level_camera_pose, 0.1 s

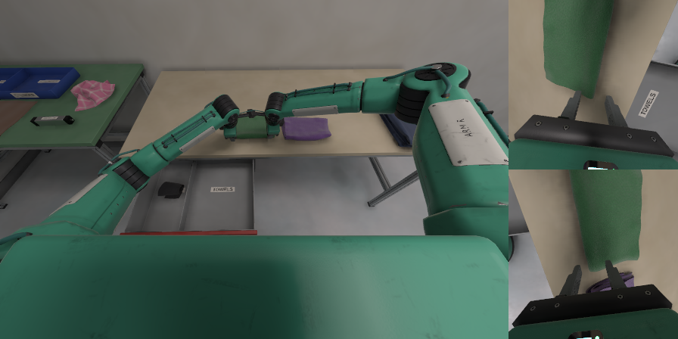R 71 569 573, -3 93 37, -7 -37 93, 46. L -98 565 553, -2 93 37, 5 37 -93, 47. Base. Head 0 57. Camera 1428, 0 84 54, 100 0 0
R518642393497593537493463593046 L475641388498593537505537407047 B500500500 E500500

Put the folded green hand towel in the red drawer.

R518642393497593537493463592046 L477642390499593538505538408047 E501500
